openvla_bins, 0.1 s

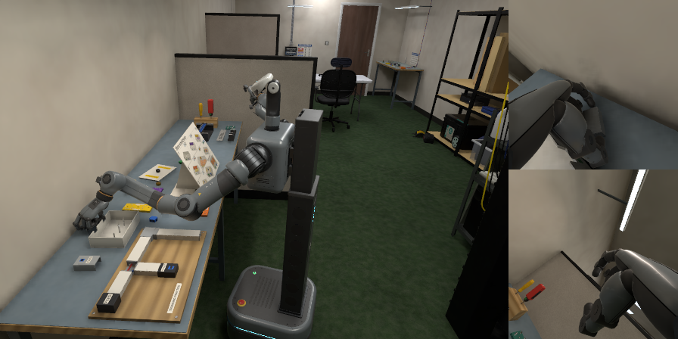R -36 -476 2046, -28 8 96, -37 -93 -3, 31, tips 17 14 108, 27 79 110, 6 44 75, -13 40 67. L -685 236 1338, -19 83 52, 53 -36 77, 35, tips 17 -11 113, 27 -81 114, 6 -44 74, -13 -40 67. Base. Camera 1626, 2 -91 -42

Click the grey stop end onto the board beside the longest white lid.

128 128 128 128 128 128 82 128 128 128 128 128 128 128 128 128 128 128 128 128 128 128 128 128 128 95 128 128 128 128 128 128 128 128 128 128 128 128 128 128 128
